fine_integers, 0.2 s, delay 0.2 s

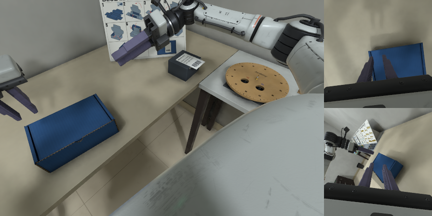R 551 -210 1023, 18 91 -37, 41 -42 -81, 30. L 584 83 955, 24 -1 -97, -1 -100 1, 30. Base. Head -38 50. Camera 131 -48 1301, 51 -40 -77, -62 -79 0
55072,-20955,102327,-19583,-3081,-4627,2987,58424,8330,95497,31115,-106,3857,2999,0,0,0,-6647,8737

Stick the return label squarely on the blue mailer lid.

52913,-25498,102201,-19525,404,-5286,2987,58429,8351,95490,31122,-102,3864,2999,20,6,1,-6641,8737
